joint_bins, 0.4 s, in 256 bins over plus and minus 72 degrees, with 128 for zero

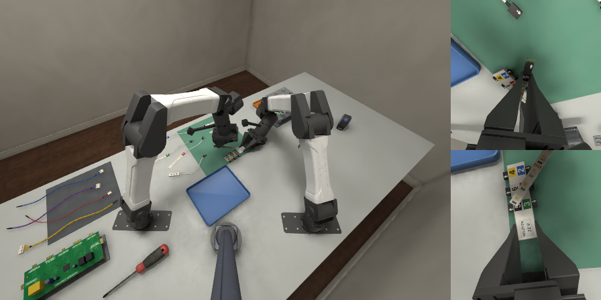R joints 15 46 81 71 53 62, 378 -73 16, -39 52 -76, 80 60 0, 25. L joints 42 30 81 63 82 -52, 364 38 54, -1 -17 -98, 100 -8 1, 9. Camera -87 1 634, 59 1 -81, 2 -100 0

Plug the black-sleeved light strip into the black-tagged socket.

128 128 128 128 128 128 51 149 136 122 132 126 96 0
